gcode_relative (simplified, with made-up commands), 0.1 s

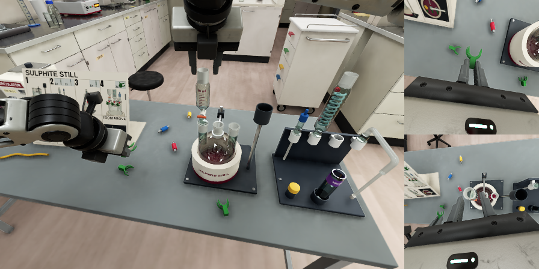R 511 60 360, 50 8 -86, 16 -99 -1, 36. L 412 266 162, 47 -1 -88, -3 -100 0, 12. Base. Head 8 42. Camera 123 12 514, 74 10 -67, 14 -99 0

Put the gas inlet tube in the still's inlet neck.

T1 G91 G1 X-8.6 Y-14.8 Z0.8 A0.0 B-0.9 C-1.3 S36.3
T2 G91 G1 X0.0 Y0.0 Z0.0 A0.0 B0.0 C0.0 S0.0
